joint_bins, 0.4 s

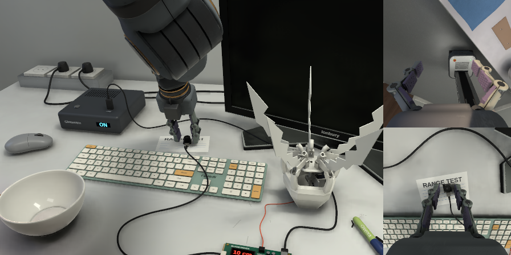R joints 11 33 55 23 -53 31, 478 -547 26, 24 -24 -94, -71 -71 0, 34. L joints 24 0 87 0 -111 0, 532 216 208, 0 0 -100, 0 -100 0, 106. Torso joints 829. Camera -230 -200 468, 78 -40 -47, -48 -87 -6

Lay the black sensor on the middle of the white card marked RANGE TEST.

97 144 184 137 103 153 152 128 128 129 128 128 128 255 128
